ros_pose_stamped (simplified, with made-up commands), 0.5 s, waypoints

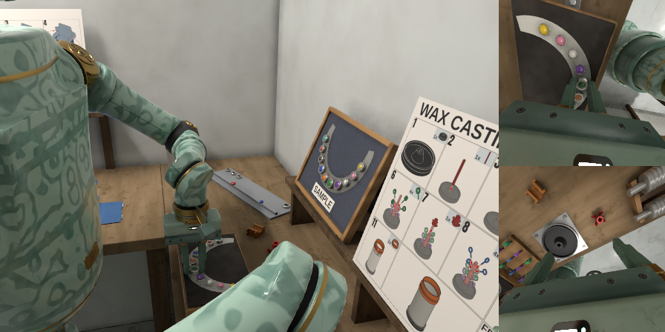R 455 -342 962, 0 0 -100, -8 -100 0, 110. L 315 98 870, 0 -1 -100, -97 -23 0, 21. Base. Camera 417 -594 1394, 2 92 -39, 100 -1 1
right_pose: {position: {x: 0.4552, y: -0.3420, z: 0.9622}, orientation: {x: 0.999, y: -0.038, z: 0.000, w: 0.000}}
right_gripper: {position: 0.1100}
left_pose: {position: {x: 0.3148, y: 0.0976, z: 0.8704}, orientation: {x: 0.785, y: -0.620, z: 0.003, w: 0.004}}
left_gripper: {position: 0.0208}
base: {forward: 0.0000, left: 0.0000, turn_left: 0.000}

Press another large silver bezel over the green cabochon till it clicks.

right_pose: {position: {x: 0.4559, y: -0.3416, z: 0.9621}, orientation: {x: 0.999, y: -0.038, z: 0.000, w: 0.001}}
left_pose: {position: {x: 0.3149, y: 0.0985, z: 0.8729}, orientation: {x: 0.785, y: -0.620, z: 0.001, w: 0.003}}
left_gripper: {position: 0.0000}
base: {forward: 0.0001, left: 0.0001, turn_left: 0.000}
